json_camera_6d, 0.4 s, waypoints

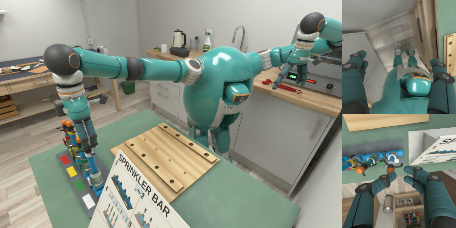R -247 80 536, 2 87 48, 63 37 -69, 14, tips 0 -14 143, 12 18 147, -12 17 147. L 506 -130 788, -2 85 53, -93 18 -31, 126, tips 0 75 145, 12 -74 147, -12 -74 147. Base. Camera 635, 2 -84 -53
{"right": {"position": [-0.247, 0.080, 0.536], "rotation": [0.779, -0.315, 0.542, 0.626, 0.369, -0.687], "gripper": 0.014, "thumb": [0.000, -0.014, 0.143], "index": [0.012, 0.018, 0.147], "middle": [-0.012, 0.017, 0.147]}, "left": {"position": [0.506, -0.130, 0.788], "rotation": [0.358, 0.504, -0.786, -0.934, 0.176, -0.312], "gripper": 0.126, "thumb": [0.000, 0.075, 0.145], "index": [0.012, -0.074, 0.147], "middle": [-0.012, -0.074, 0.147]}, "base": [0.000, 0.000, 0.000]}

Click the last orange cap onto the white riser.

{"right": {"position": [-0.248, 0.103, 0.548], "rotation": [0.780, -0.318, 0.539, 0.626, 0.370, -0.687], "gripper": 0.023, "thumb": [0.000, -0.023, 0.147], "index": [0.012, 0.018, 0.147], "middle": [-0.012, 0.017, 0.147]}, "left": {"position": [0.506, -0.129, 0.787], "rotation": [0.358, 0.505, -0.785, -0.934, 0.178, -0.311], "gripper": 0.126, "thumb": [0.000, 0.075, 0.145], "index": [0.012, -0.074, 0.147], "middle": [-0.012, -0.074, 0.147]}, "base": [0.000, 0.000, 0.001]}
